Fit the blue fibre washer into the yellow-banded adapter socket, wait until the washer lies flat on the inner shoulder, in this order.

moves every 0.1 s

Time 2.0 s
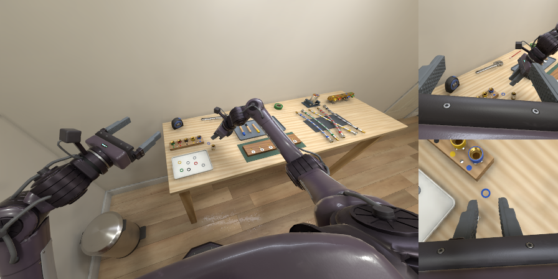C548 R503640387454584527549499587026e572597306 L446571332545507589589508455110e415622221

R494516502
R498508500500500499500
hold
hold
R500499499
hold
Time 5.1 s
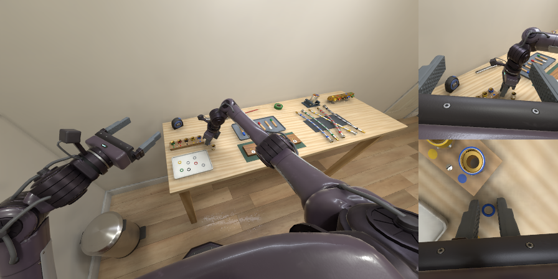C548 R494657391479597511548500588022e548586319 L446571332545507589589508454110e415622220

R500500498500500500497
hold
R500500499500500500497
hold
R501500499500500500497
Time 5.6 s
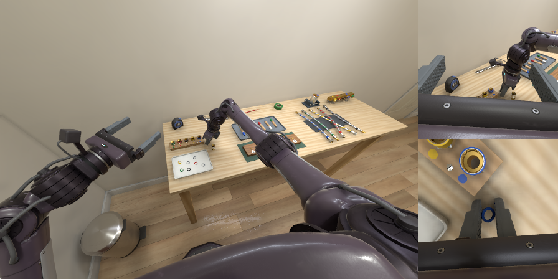C548 R494657391479597511548500588017e547586319 L446571332545507589589508454110e415622221

hold
R501500499500500500497
hold
R500496498
R500490498501501501500
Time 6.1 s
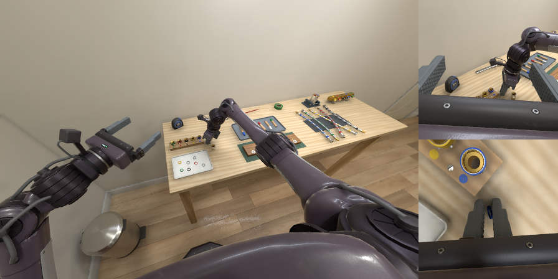C548 R494657390479597511548500588010e547585319 L446571332545507589589508454110e415622220

R499480499501504501500
R497473498501508502500
R491470497502512503500
R485473495503514503500
R477482494503514503500
